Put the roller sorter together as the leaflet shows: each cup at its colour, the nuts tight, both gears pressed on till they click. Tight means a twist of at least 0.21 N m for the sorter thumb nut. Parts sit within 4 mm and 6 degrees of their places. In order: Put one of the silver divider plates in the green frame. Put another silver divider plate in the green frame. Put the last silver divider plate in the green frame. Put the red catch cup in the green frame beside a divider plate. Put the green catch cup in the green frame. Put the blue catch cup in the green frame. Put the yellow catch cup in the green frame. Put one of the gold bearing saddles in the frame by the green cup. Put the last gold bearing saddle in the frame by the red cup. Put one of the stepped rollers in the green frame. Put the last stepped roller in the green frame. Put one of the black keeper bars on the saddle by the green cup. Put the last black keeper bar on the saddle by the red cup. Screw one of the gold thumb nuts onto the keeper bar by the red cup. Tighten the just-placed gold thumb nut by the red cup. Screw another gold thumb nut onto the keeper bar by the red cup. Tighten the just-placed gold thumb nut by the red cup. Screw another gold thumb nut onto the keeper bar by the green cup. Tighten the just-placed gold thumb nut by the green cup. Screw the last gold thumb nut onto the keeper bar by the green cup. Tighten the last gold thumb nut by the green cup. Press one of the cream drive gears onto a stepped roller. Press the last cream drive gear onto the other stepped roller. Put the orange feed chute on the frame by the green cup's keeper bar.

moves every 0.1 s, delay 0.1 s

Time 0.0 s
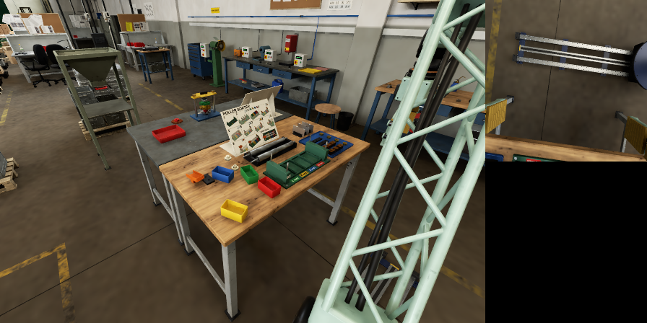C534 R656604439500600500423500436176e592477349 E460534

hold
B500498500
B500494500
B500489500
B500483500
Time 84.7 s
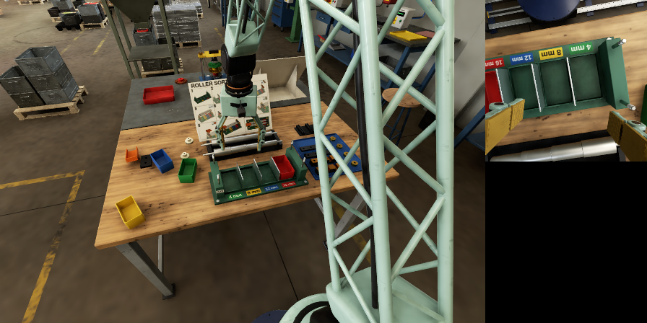C545 R496642412502600500400502491134e520468339 E485545

R457500499499468502500
R457501498500468502500
R456504498500467502500
R457508499500467502500
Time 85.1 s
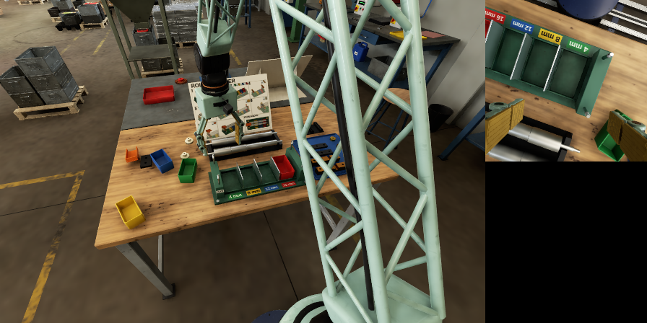C545 R476642411502600500418502443134e509470339 E485545

R457515499500468502500
R457520499500468502500
R457524499500468502500
R457525499500468502500
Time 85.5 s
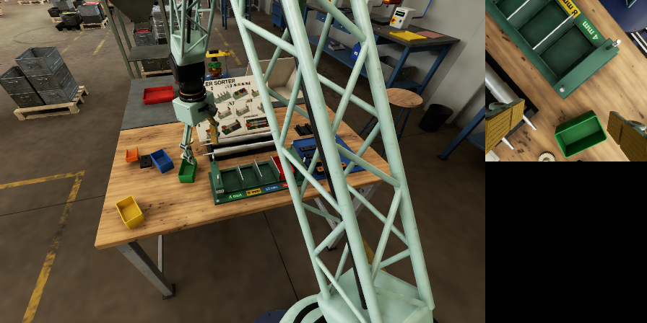C545 R460649410501600500450501413134e500475341 E485545

R460524498500469502500
R464525499500471502500
R475523500501480502500
R489521500
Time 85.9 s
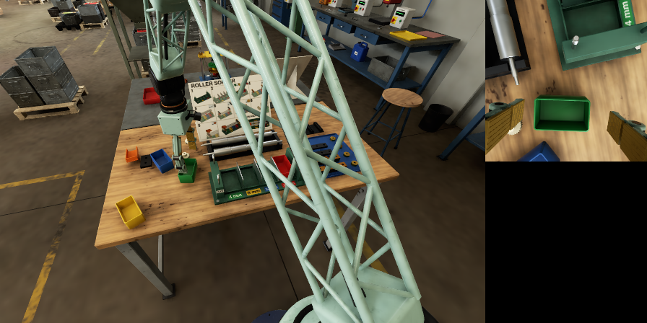C545 R442660410502600500496500400134e485486347 E485545

R497513500
R500506500
hold
hold
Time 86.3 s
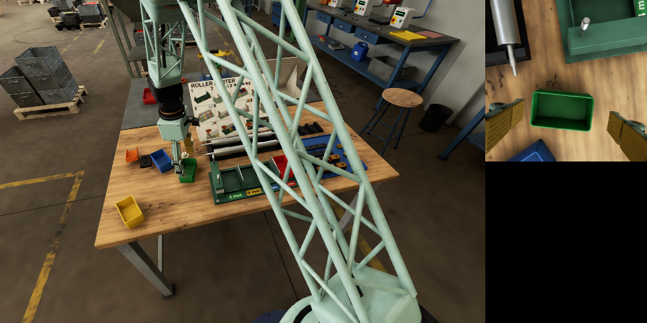C545 R441664410500600500497500400134e484488348 E485545

R499508503500498500500
R497515506500497500500
R497520506
R499520502500499500500
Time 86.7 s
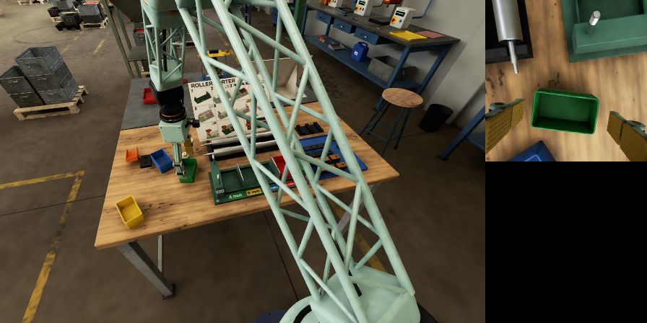C545 R441668411500600500499500400134e483490350 E485545

R499517501
R499514500
R500507500
R500502500
